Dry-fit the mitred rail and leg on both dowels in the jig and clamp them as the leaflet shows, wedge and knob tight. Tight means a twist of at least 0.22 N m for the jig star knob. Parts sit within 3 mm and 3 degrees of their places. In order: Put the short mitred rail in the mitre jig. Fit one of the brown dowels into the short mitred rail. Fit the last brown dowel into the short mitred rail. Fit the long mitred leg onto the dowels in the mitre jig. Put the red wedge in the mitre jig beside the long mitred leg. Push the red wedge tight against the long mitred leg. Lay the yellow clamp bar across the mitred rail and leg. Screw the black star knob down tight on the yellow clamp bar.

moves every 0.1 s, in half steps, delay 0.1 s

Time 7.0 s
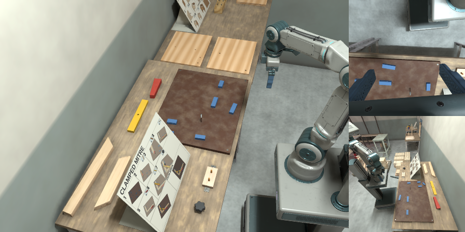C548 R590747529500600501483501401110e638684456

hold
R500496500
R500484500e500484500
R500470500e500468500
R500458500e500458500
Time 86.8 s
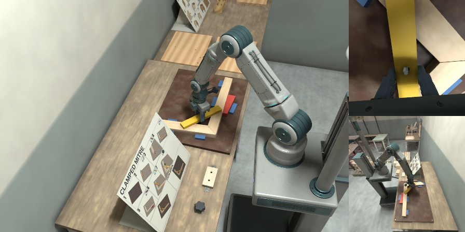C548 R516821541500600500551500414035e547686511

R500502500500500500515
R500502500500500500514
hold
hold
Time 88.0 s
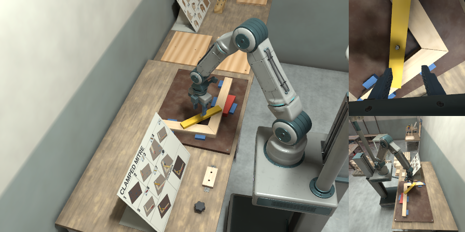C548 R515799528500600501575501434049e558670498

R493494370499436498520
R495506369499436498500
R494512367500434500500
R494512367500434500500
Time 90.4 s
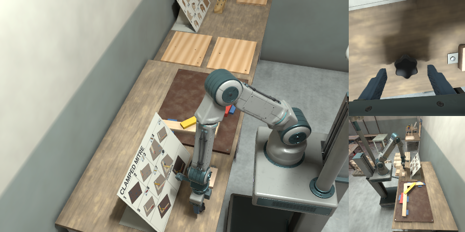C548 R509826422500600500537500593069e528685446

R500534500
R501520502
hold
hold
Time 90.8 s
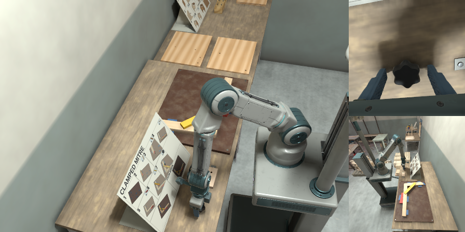C548 R509831423500600500537500593069e526688443

R500498500498498501460
R500498500498498501460
R500500500500500500460
R500500500500500500490
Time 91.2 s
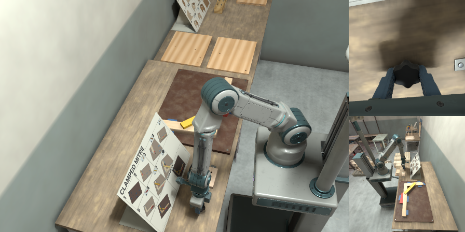C548 R509830423500600500536500593039e526688443

R500498500500500500490
R500484500500500500490
R500470500
R500458500
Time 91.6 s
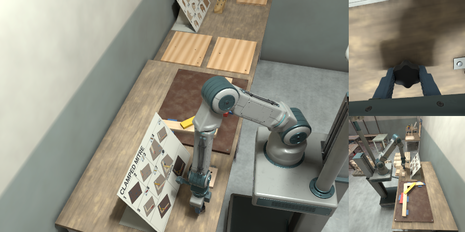C548 R509827422499600500536500593039e528686445

R500458500
R500472500
hold
hold
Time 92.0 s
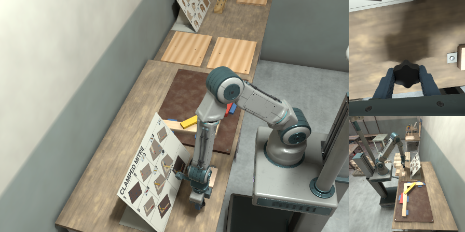C548 R509822422499600500536500593039e530682449

R500500500
R501494502
R500472507500502500500
R501446518500504500500
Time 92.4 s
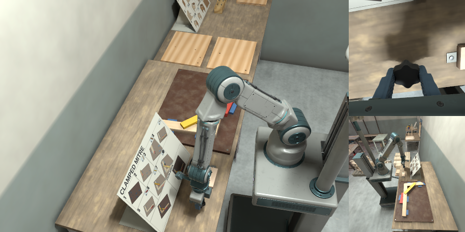C548 R509819423500600500537500593039e532681451

R505428548500508500500
R510426580500512500500
R510442605500512500500
R511460618499512498500e557466571
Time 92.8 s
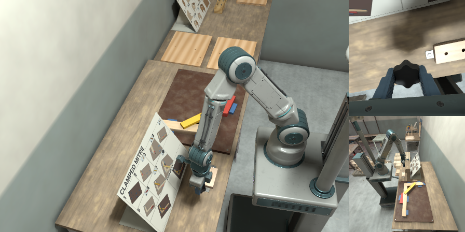C548 R511805438499600500543500590039e544670466

R511474626499512498500e551476568
R512482627502512499500
R512486627502514499500
R512486627500514500500
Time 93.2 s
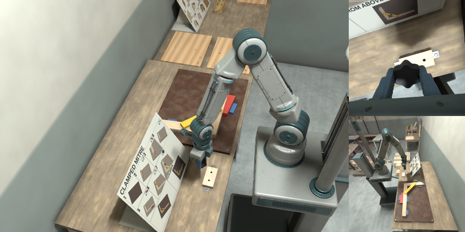C548 R513801465500600500552500586039e554666480

R512486627500514500500
R515486628502512499500
R512486627501512497500
R512484627499514498500
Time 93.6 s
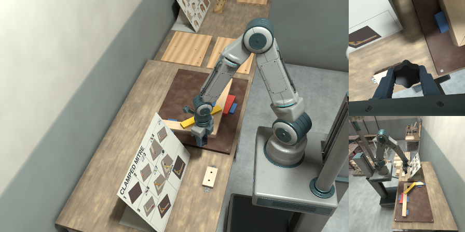C548 R516798492501600500559500580039e564665492

R512486627500514500500
R512488627502514499500
R512496627502514499500
R511508626500514500500
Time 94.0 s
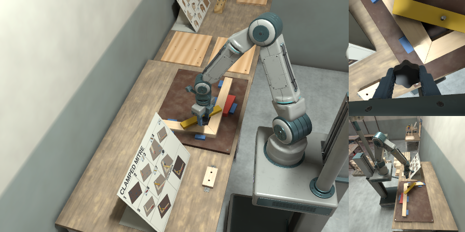C548 R519795519501600500567499574039e570668504

R510532612500512500500
R510552592502510499500
R504560555503508501500
R502552524
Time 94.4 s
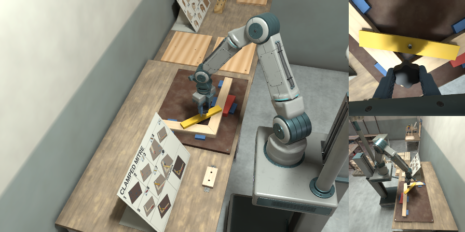C548 R521805538502600499573499568039e569677516

R500530504
R499510498500500500500
hold
hold
hold
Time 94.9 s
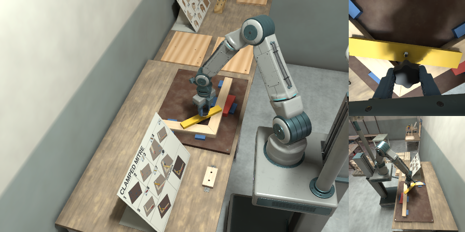C548 R521809539501600500573499568039e567679518

R492500507
R484500516
R482500520
R484502516501500502500
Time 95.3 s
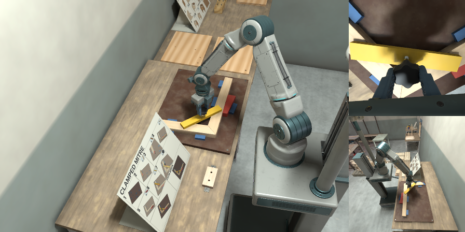C548 R519809542501600499573499568039e566680520

R492506510
R498512504
R500516500
R500516500
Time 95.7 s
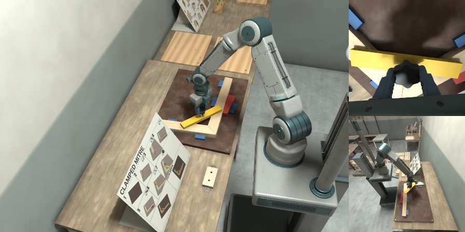C548 R518811543500600500573500568039e565682521

R500514500
R500514500
hold
hold
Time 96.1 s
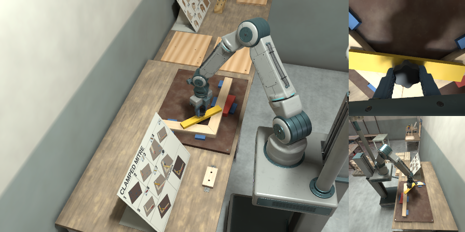C548 R518813543501600500573500568039e564684522

hold
hold
R500504500500534500500
R500504500500568500500
R500504500500594500500
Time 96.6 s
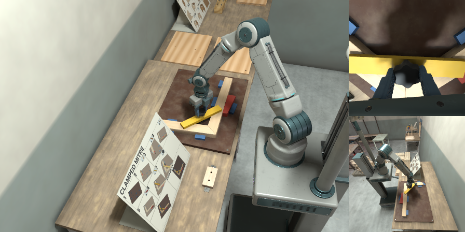C548 R518813543500600500587500549039e562683520

R500504500500610500500e466492469
R500504500500616500500
R500504500500616500500
R500504500500618500500
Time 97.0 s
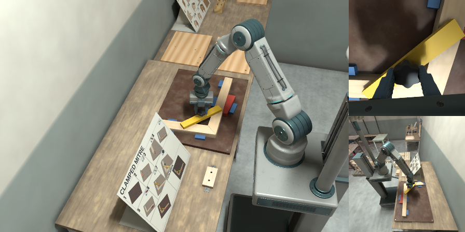C548 R518813543499600500596500471039e556681514

R502502499500618500500
R502502499500618500500
R502502499500618500500
R500502500500618500500
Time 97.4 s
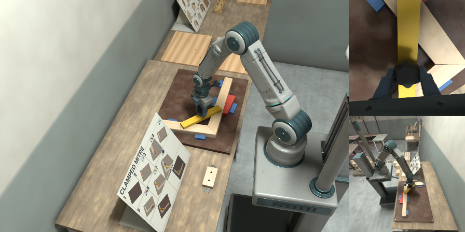C548 R518813543499600501540501409039e550681507

R500502500500618500500e463504464
R500502500500618500500
R500502500500616500500
R500502500500616500500
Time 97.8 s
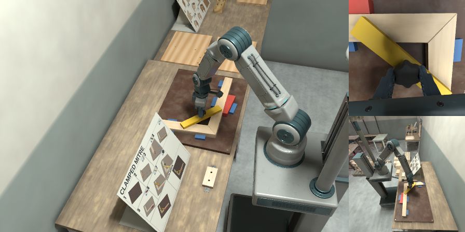C548 R518813543499600501458501409039e543681500

R500502500500618500500
R500502500500618500500
R500502500500618500500
R500502500500616500500
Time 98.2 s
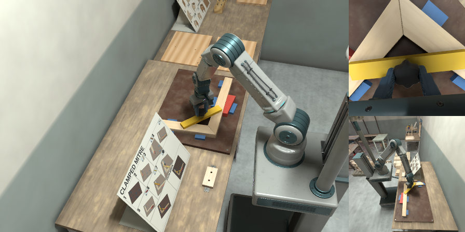C548 R518813543500600501404500472039e536684493

R500502500502616499500e460524459
R501502502502618499500
R501502502502618499500
R501502502502616499500
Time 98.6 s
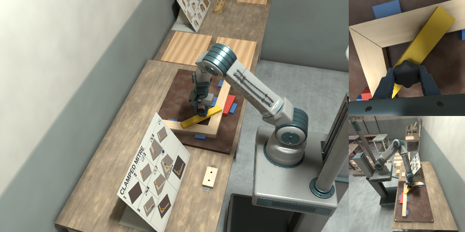C548 R518813543501600501416500554039e528688485

R501502502502616499500
R501502502502618499500e463534464
R501502502502618499500
R501502502502616499500
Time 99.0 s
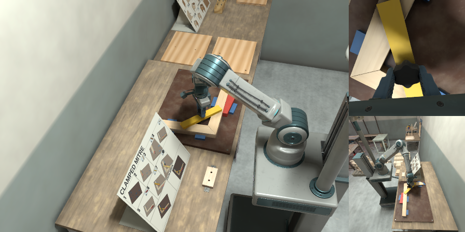C548 R518813543501600500485500599039e521694478

R502502503502616499500
R502502503502618499500e472538472
R502502503502618499500
R502502503502616499500
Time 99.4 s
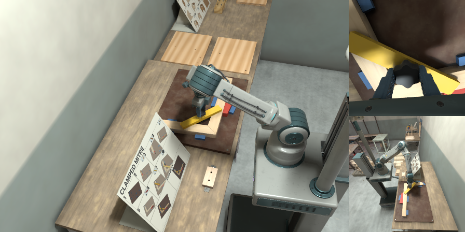C548 R518813543501600500565500576039e516701473

R502502503500614500500
R502502503500602500500e480532482
R502502503502584499500
R501502502500550500500
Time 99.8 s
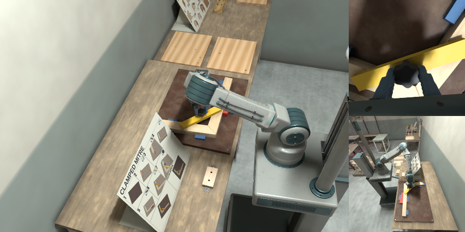C548 R518813543500600500599500513039e513707469

hold
hold
hold
R501502502500500500529
hold
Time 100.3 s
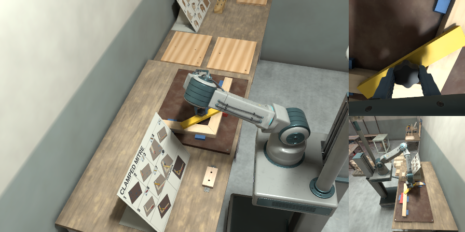C548 R518813543500600499600500504039e512707469

hold
hold
R502498499500482500500
R500500500499450498500
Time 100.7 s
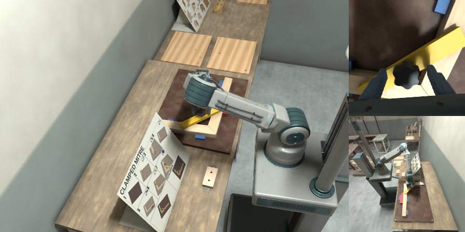C548 R518814543500600499600500505068e513707470

R500500500499420498500
R498500501500400500500
R500498500500390500500e518472515
R500498500500386500500
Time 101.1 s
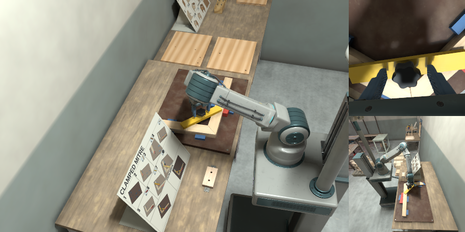C548 R518814543501600500579499562068e516702473

R499500498500384500500
R499500498500384500500e522470522
R501500497500384500500
R502500499500386500500
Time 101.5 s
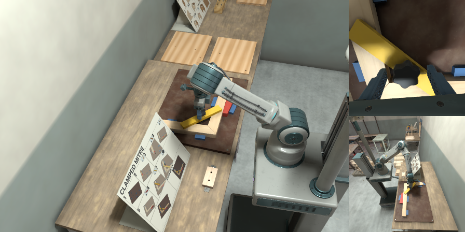C548 R518814543502600501505499600068e520696477

R500500500498386501500
R500498500497386499500
R500498500500384500500
R499500498500384500500e528476528
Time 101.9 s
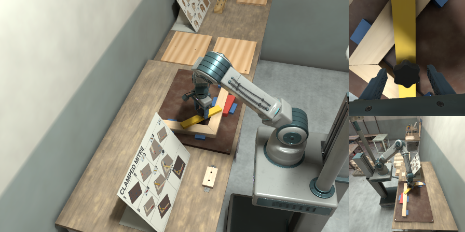C548 R518814543501600501429500571068e527689484

R502500499500386500500
R500500500500386500500
R502500499500386500500
R502498499499386498500
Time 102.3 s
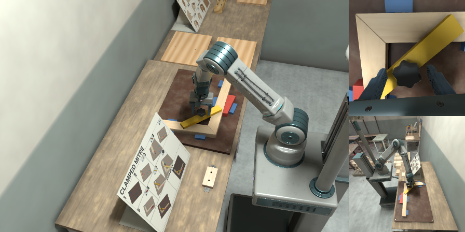C548 R518814543500600502400500494068e534685491

R500498500499386498500
R501500502500384500500
R501500502498384501500
R500500500498386501500
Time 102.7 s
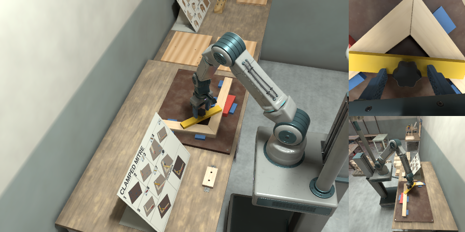C548 R518814543499600502439501421068e542682499

R500500500500386500500
R500500500500386500500
R501500502500394500500e526498524
R499500503500408500500
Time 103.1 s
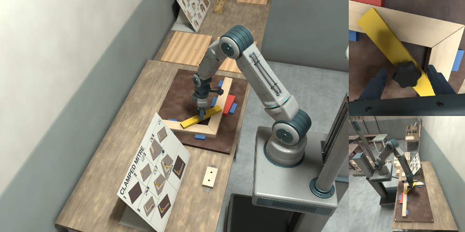C548 R518814543499600500518501402068e548681506

R498498501500434500500
R500498500500468500500
R502500499500492500460
R499500498500500500460
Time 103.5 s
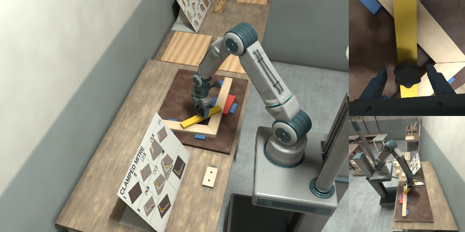C548 R518813543499600500555501416068e550681508

R499500498500502500460
R500500500500502500490
R500500500500502500490
R500500500500500500490
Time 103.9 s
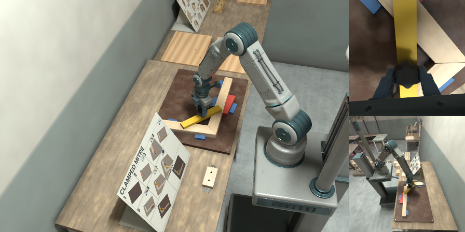C548 R518813543499600500554501416039e550681508

hold
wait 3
R500500500500534500500
R500500500500568500500
R500500500500594500500
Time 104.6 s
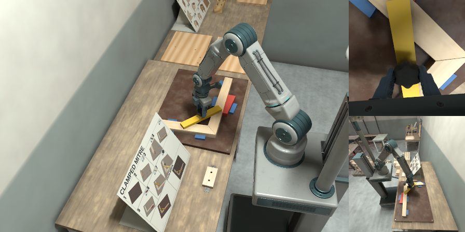C548 R518813543499600500533501405039e548681506

R500500500500606500500
R500500500500612500500
R500500500500614500500
R500500500500616500500
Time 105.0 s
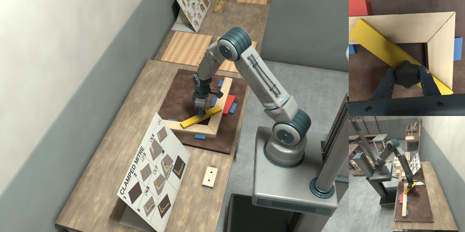C548 R518813543499600501454500411039e542682500

R498500501500616500500e461512460
R498500501502614499500
R498500501502614499500
R499500503500616500500
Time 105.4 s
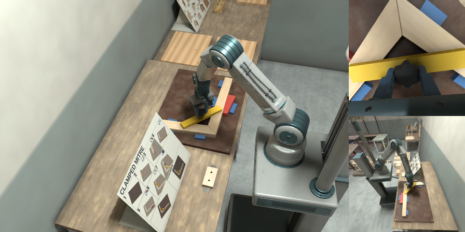C548 R518813542500600501403500475039e535685492

R499500503502616499500
R501500502502614499500
R501500502502614499500
R502500503502614499500
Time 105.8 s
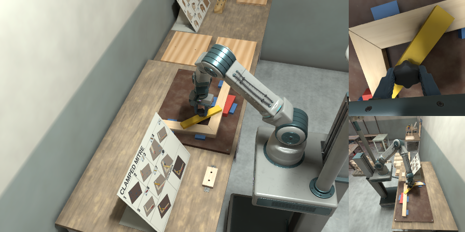C548 R518814542501600501417500556039e528689484

R502500503502614499500
R502500503502616499500e465534465
R502500503502616499500
R502500503502614499500
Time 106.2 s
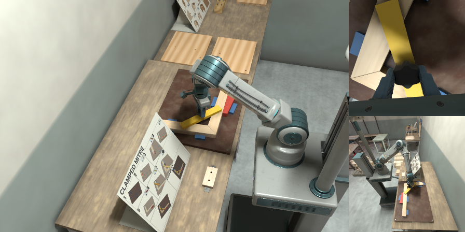C548 R517814543501600501487500599039e521695478

R502500503500614500500
R504500502500616500500e473536474
R504500502500616500500
R504500502499614498500
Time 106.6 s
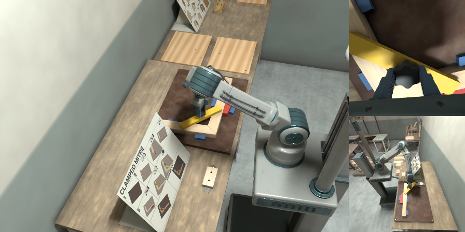C548 R517814543501600500566500575039e516702472

R504500502500612500500
R503500501500602500500
R503500501500584500500e486524485
R503498501500548500500
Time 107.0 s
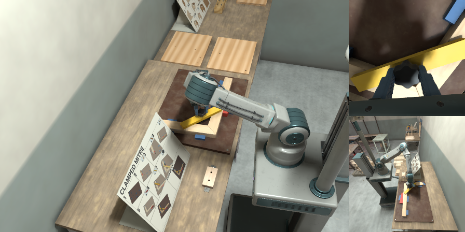C548 R518814543500600499599500512039e513707469

hold
R503498501500502500500
hold
R503498501500500500529
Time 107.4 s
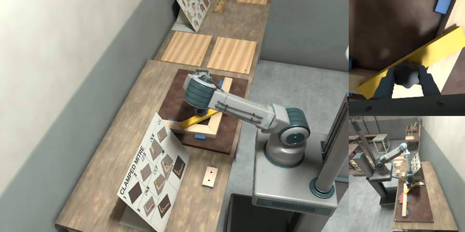C548 R518814543500600499600500505039e512708469

hold
hold
hold
R500502500499494498500
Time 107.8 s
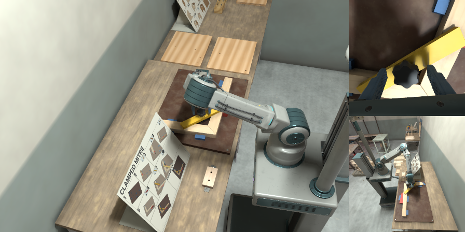C548 R518813543500600500600500505068e512708469

R500502500499468498500
R500500500500436500500
R500498500500408500500
R499498498500392500500
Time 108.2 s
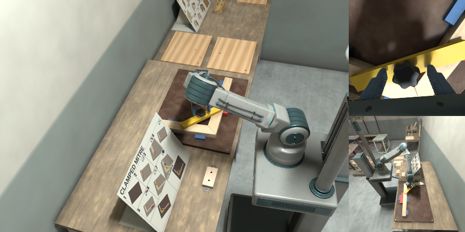C548 R518813543501600499589499545068e514705471

R497500499500386500500e516474516
R500500500500386500500
R499500498500386500500
R500500500498386501500
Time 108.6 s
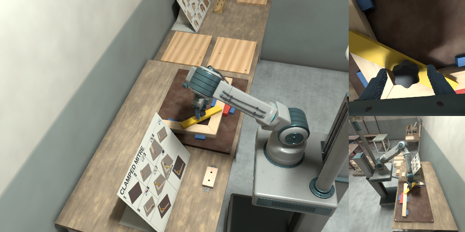C548 R518814543502600501527499596068e518699475

R500500500498384501500
R500498500500384500500e525472523
R501498497500386500500
R501500497500386500500
